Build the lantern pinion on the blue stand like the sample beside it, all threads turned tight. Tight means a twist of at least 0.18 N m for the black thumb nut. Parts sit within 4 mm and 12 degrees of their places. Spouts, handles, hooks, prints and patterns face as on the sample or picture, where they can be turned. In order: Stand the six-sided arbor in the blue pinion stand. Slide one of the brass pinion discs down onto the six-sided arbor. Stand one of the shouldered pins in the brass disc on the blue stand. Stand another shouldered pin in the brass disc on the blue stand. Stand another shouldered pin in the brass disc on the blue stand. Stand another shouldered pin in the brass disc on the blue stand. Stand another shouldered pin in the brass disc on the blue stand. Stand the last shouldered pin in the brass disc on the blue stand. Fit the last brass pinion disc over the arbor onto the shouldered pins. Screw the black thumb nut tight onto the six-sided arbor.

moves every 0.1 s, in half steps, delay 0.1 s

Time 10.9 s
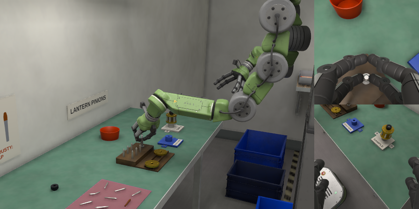C516 R591601681433568471454492588126t518426647i518574647m482574647r482426647e636561622 L485636600468577555587500550000t518509645i518493644m482489646r482511646e579585544

L501484498t500497499i500505498m500510496r500491496
L502470501
L505454504m500509496
L511448508500502500500t500502501i500498501m500504499r500496499
L529462524500510500500
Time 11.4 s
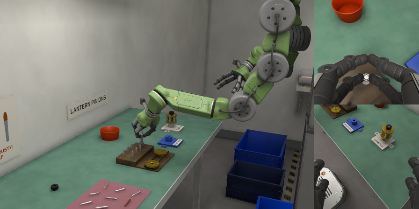C516 R591601680433568471454492588126t518426647i518574647m482574647r482426647e636561622 L486628601468577555587500549000t518508645i518495644m482489646r482511646e580584544

L548482543500518500500t500501500m500504498
L563494557501524498500t500497498i500503498m500509496r500491496
L573496567501528498500i500505498
L579500571502528501500i500504498m500509496
L577498570502528501500r500491496e515508506
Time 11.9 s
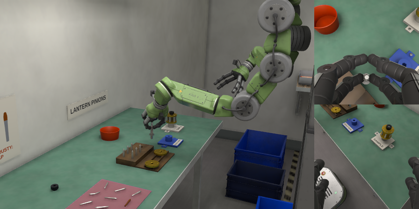C516 R591601681433568471454492588126t518426647i518574647m482574647r482426647e636561622 L500626614479577560594500533000t518508644i518495644m482489646r482511646e584585545

L573498562501528498500t500501501i500498501m500504499r500496499e508506509
L562500554501524498500e503502510
L543506539501516498500t500501501e502500507
L524512521500510500500t500497499i500504498m500509496r500491496
L511508508
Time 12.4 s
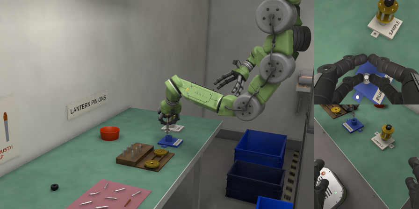C516 R591601681433568471454492588126t518426647i518574647m482574647r482426647e636561622 L516627629491577563599500513000t518509645i518494645m482489647r482511647e586586547

L504502501m500509496
L502500497t500501500i500499500m500505498r500495498
Li500498501m500504499r500496499
hold
Lt500498499i500503499m500509497r500491497
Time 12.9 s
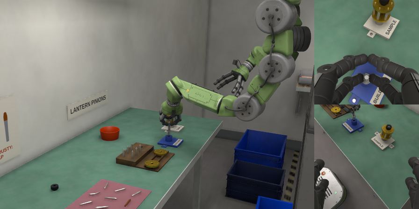C516 R591601681432568471454492588126t518426647i518574647m482574647r482426647e636561622 L517628629492577563599500513000t518509645i518493644m482489646r482511647e586586547

L501500498t500497499i500505498m500510496r500490496
L502504497
L502510497m500509496r500491496
L502514497t500502500i500498500m500504498r500496498
L501516498i500498500
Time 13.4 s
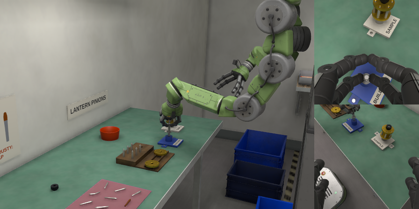C516 R591601681433568471454492588126t518426647i518574647m482574647r482426647e636561622 L517630629492577563599500513000t518508645i518495644m482489646r482511646e586586547

L501516498i500498500
L501514498t500497499i500503499m500509496r500491496
L501510498i500505499
L501506498
hold
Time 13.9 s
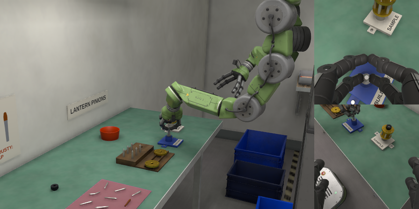C516 R591601681433568471454492588126t518426647i518574647m482574647r482426647e636561622 L516634629492577563599500513000t518508645i518495644m482489646r482511646e586586547

Lt500501501i500498501m500504499r500496499
hold
hold
Lt500501500i500498500m500503498r500497498
Lt500505500i500494501m500499499r500501499
Lt500508501i500490502m500494500r500506500
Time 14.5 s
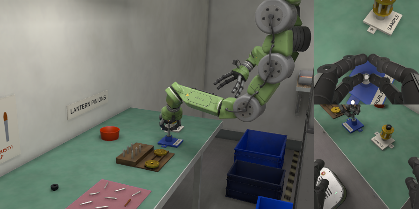C516 R591601681433568471454492588126t518426647i518574647m482574647r482426647e636561622 L516634629492577563599500513001t518510645i518493645m482489646r482511646e586586547

Lt500508502i500489502m500493501r500507501
Lt500505501i500492501m500493501r500507501
Lm500496500r500504500
hold
Lt500501500
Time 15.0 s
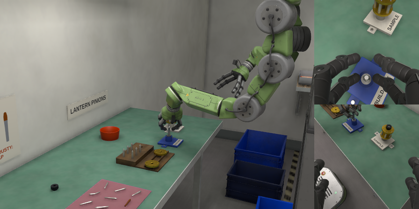C516 R591601681433568471454492588126t518426647i518574647m482574647r482426647e636561622 L516634629492577563599500513021t518518647i518481647m482481646r482519646e586586547

hold
L501492498
L501482498
L501468498
L502458497t500506500i500494500m500495500r500505500
L502454491500502500500t500511500i500489500m500489500r500511500
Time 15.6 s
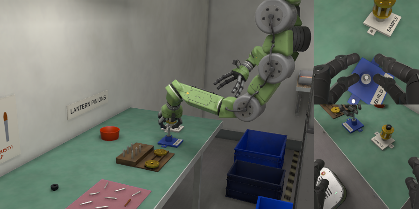C516 R591601681433568471454492588126t518426647i518574647m482574647r482426647e636561622 L516628629492577563599500513024t518520647i518480647m482480646r482520646e586586547

L495462474500506500500t500516500i500484500m500484500r500516500
L487478448500510500500t500517500i500482500m500482500r500518500
L480494423501514498500t500513500i500486500m500486500r500514500
L476500405501516498500
L473500395500518500500
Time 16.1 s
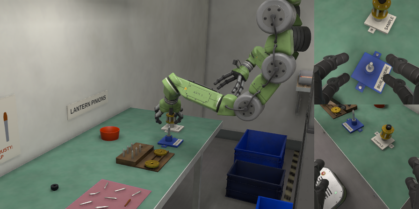C516 R591601681432568471454492588126t518426647i518574647m482574647r482426647e636561622 L513623617497577564600500505064t518541647i518461647m482461646r482540646e585585544

L473500392500520500500
L472500394500520500500
L472500394498520499500
L472498394497520500500
L473498392497518500500
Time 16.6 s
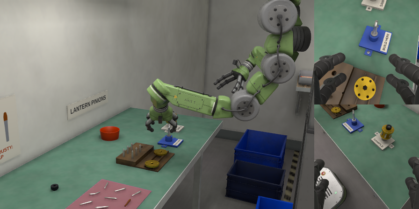C516 R591601681432568471454492588126t518426647i518574647m482574647r482426647e636561622 L506623589508576564599500487067t518542647i518458647m482458646r482542646e576582540

L473506395500518500500
L474516398500518500500
L477530413497516500500
L484546438497512500500
L492556464
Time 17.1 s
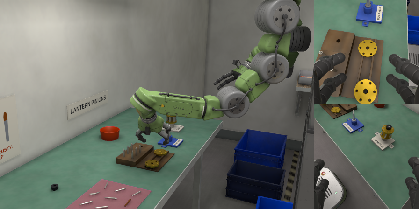C516 R591601680433568471454492588126t518426647i518574647m482574647r482426647e636561622 L500628563518576562596500473067t518542647i518458647m482458646r482542646e565579534

L499558484
L502550497
L502534501499502502500
L502518501
hold
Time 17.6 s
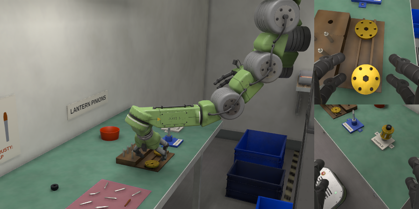C516 R591601680433568471454492588126t518426647i518574647m482574647r482426647e636561622 L499641560519576561595500470067t518542647i518458647m482458646r482542646e562580533

L503502500
hold
hold
L502508501
L503518502
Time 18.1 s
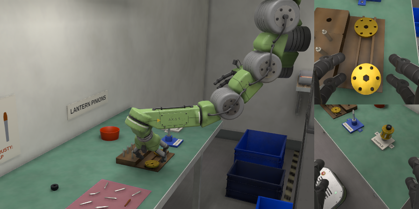C516 R591601680433568471454492588126t518426647i518574647m482574647r482426647e636561622 L499641560519577561595500470067t518542647i518458647m482458646r482542646e562580533

L503524502
L502522501
L501514498
hold
hold
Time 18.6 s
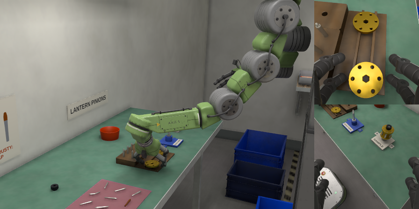C516 R591601680433568471454492588126t518426647i518574647m482574647r482426647e636561622 L499646560519577561595500470067t518542647i518458647m482458646r482542646e561580533

Lt500497500i500503500m500503500r500497500
Lt500492500i500505500m500505500r500495500
Lt500495500
Lt500495500i500505500m500505500r500495500
Lt500496500i500505500m500505500r500495500
Li500505500m500505500r500495500
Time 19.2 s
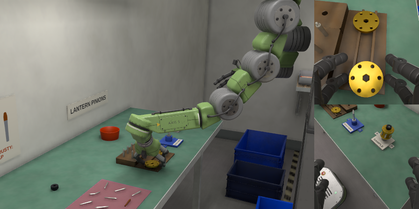C516 R591601680433568471454492588126t518426647i518574647m482574647r482426647e636561622 L499646560519577561595500470056t518536647i518464647m482463646r482536646e561580533

hold
Lt500495499i500508499m500509499r500491499
Lt500491498i500513497m500515497r500485497
L502488501t500500499i500499500m500503500r500497500
L502472501t500503501i500496501m500504500r500497500
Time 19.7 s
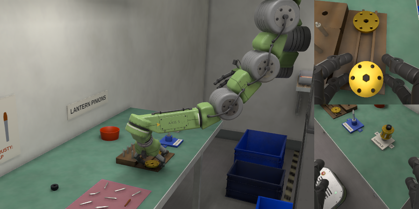C516 R591601680433568471454492588126t518426647i518574647m482574647r482426647e636561622 L499646561519577561595500470035t518527646i518475645m482465647r482534647e562580533

L502448501t500505501
L503430502500498500500m500505500r500496500
L507420518500496500500m500506500r500495500
L512422537501494498500m500506499r500494499
L519438562501490498500m500507499
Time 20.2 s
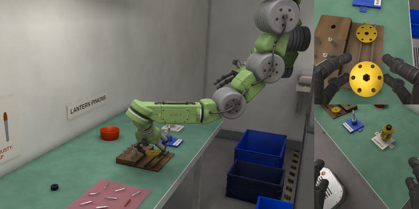C516 R591601680433568471454492588126t518426647i518574647m482574647r482426647e636561622 L500631563517577561596500472047t518532647i518469647m482465647r482535647e566579535

L524458585501486498500r500493499
L527480598500484500500m500507499r500493499
L529492602502484501500m500508499r500492499
L529498602503484500500m500508498r500491498
L529498602503482500500m500509498
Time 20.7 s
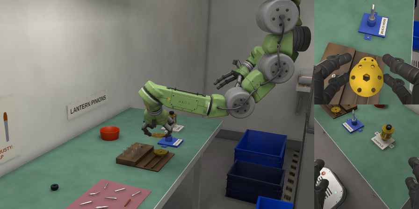C516 R591601681433568471454492588126t518426647i518574647m482574647r482426647e636561622 L506623586509577563599500485047t518532647i518469647m482466647r482535647e577581541

L529500602502482501500
L530500600502482501500m500510498r500490498
Re500498500 L529498602502482501500e523514512
L529498599500482500500m500511498
L526498592500484500500r500489498
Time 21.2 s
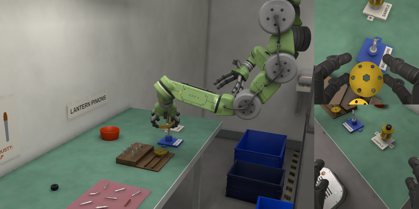C516 R591601681433568471454492588126t518426647i518574647m482574647r482426647e636561622 L513624614499577564600500501047t518532647i518469647m482466647r482534647e584584545

L523498580502486501500
L517510555502490501500m500512498r500488498
L508516529502494501500
L503512510r500487498
Lm500513497
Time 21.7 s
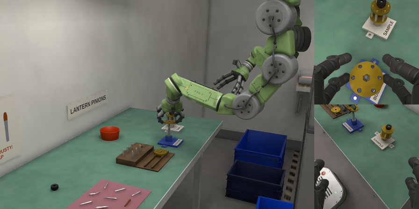C516 R591601681433568471454492588126t518426647i518574647m482574647r482426647e636561622 L517626629493577564599500511047t518532647i518469647m482466647r482534647e585585547

hold
Lm500514497r500486497
Lm500514497
Lr500485497
L502498497507500500500m500515497
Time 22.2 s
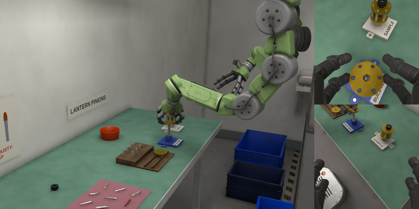C516 R591601681433568471454492588126t518426647i518574647m482574647r482426647e636561622 L517626629493577564599500511047t518532647i518469647m482466647r482534647e585585547

L501500496514500501500r500484497
L499506494512500501500
L501512496m500516497
L502520497502500501500r500483496
L501524498
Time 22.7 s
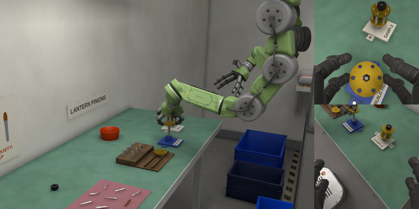C516 R591601681433568471454492588126t518426647i518574647m482574647r482426647e636561622 L517629629493572569599500510047t518532647i518469647m482466647r482534647e587586546

L501526498m500517497
L501526498m500517496r500482496
L501524498m500518496
L501524498
L502526497r500481496
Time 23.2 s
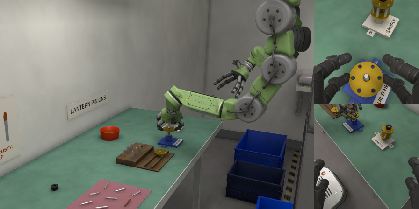C516 R591601681433568471454492588126t518426647i518574647m482574647r482426647e636561622 L516635629493572569599500510047t518532647i518469647m482466647r482534647e587587546

L501524498m500519496
L503520500
L503514500
L501508498m500520496r500480496
Lm500520495r500480495
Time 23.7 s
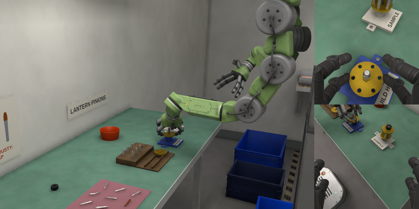C516 R591601681433568471454492588126t518426647i518574647m482574647r482426647e636561622 L516641629493572569599500510047t518532647i518469647m482466647r482534647e587587546

Lm500520495r500479495
hold
Lm500521495
Lr500478495
Lt500506500i500494500m500515496r500484496
Lt500512500i500488500m500508498r500491498
Lt500512500i500487500m500505498r500495498
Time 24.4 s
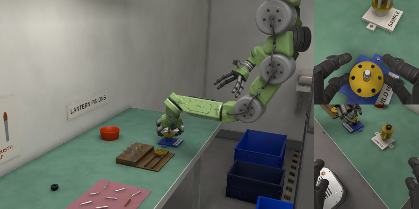C516 R591601681433568471454492588126t518426647i518574647m482574647r482426647e636561622 L516641629493572569599500511056t518537647i518464647m482466646r482534646e587587546

Lt500508500m500503499r500497499
Lm500501499r500498499
Lm500499500r500500499
Lm500497500r500502500
Lm500496501r500504501
Lm500494501r500505501
Lm500493501r500507501
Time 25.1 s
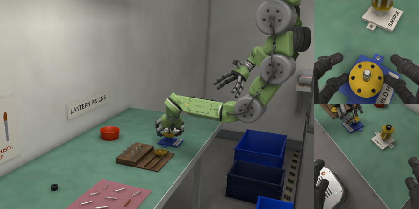C516 R591601681433568471454492588126t518426647i518574647m482574647r482426647e636561622 L516641629493572569599500511073t518545647i518455647m482461647r482538646e587587546

Lm500494500r500506500
Lr500505500
L501496498
L501490498m500499500
L501482498t500494500i500505500m500506500r500494500
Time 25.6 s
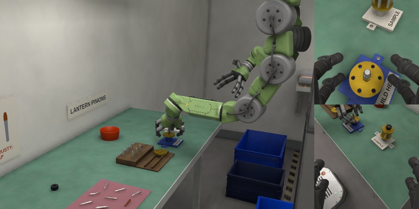C516 R591601681433568471454492588126t518426647i518574647m482574647r482426647e636561622 L516640629493572569599500511073t518545647i518455647m482455647r482545647e587587546

L503474500t500489500i500511500m500512500r500488500
L503458500t500488500i500512500m500512500r500488500
L501436498t500488500i500512500m500512500r500488500
L500430497t500488500i500512500m500512500r500488500
L498442493500498500500t500488500i500513500m500512500r500488500
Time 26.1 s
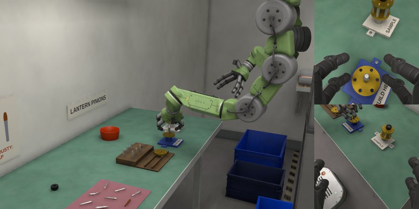C516 R591601681433568471454492588126t518426647i518574647m482574647r482426647e636561622 L516629629492572569599500511047t518531647i518468647m482469647r482531647e587586545

L486462482498496499500t500489500i500513500m500512500r500488500
L474482465498492499500t500496499i500506499m500505499r500495499
L459494452497488498500t500498500m500502500r500498500
L451500441497484498500t500498499i500503499m500502499r500498499
L445500437496482499500t500494499i500509498m500508498r500492498
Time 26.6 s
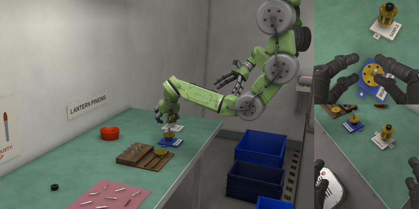C516 R591601681432568471454492588126t518426647i518574647m482574647r482426647e636561622 L509623621489573567598499518023t518520646i518480646m482480646r482520646e585584545

L446500435496482499500t500498500i500501500m500502500r500498500
L446498435494482498500t500498500i500502500m500503500r500497500
L446498435494482498500t500502501i500497501m500498501r500502501
L445498437496482499500r500501501
L445500437496482499500
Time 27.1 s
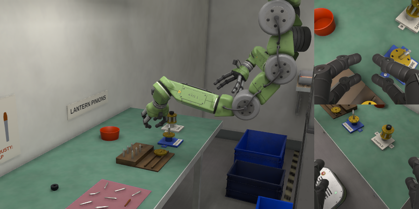C516 R591601681433568471454492588126t518426647i518574647m482574647r482426647e636561622 L494623603479576562594498533017t518517646i518483646m482483646r482517646e581583544

L445498437493482500500
L446498435493480500500
L446498435496480499500
L448500436496482499500
L447500438496482499500
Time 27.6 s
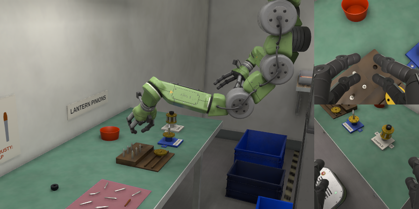C516 R591601680432568471454492588126t518426647i518574647m482574647r482426647e636561622 L478623585470579554587499550019t518517647i518482646m482483646r482518647e573581542

L448506439494482498500
L457520448496486499500
L470536463497490500500
L484550478497494500500
L494556491
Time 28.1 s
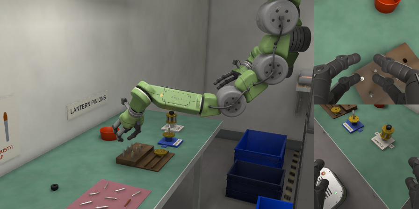C516 R591601680433568471454492588126t518426647i518574647m482574647r482426647e636561622 L468631573466581548581499559019t518517647i518482646m482483646r482518647e566580540

L501550498
L504536501
L504518501
L503506500
hold
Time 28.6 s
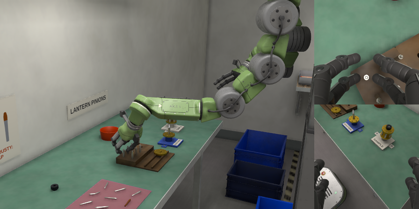C516 R591601680433568471454492588126t518426647i518574647m482574647r482426647e636561622 L468639573466581547581500559019t518517647i518482646m482483646r482518647e566581540

hold
L502498501
L500498503t500497500i500502500m500502500r500497500
Lt500495500i500504500m500504500r500495500
Lt500495500r500495500
Lt500495500i500504500m500504500r500495500
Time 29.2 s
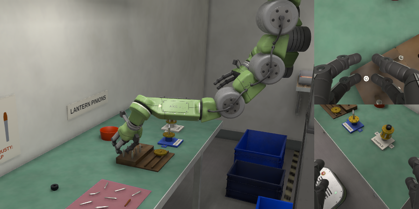C516 R591601680433568471454492588126t518426647i518574647m482574647r482426647e636561622 L467639573465581547581500559012t518513647i518485646m482485646r482514647e566581540

Li500504500m500504500r500496500
Li500501499m500501499r500498499
Lt500496499i500505499m500505499r500494498
Lt500499500i500501500m500501500r500499500
L501496498t500497499i500504499m500505499r500495498
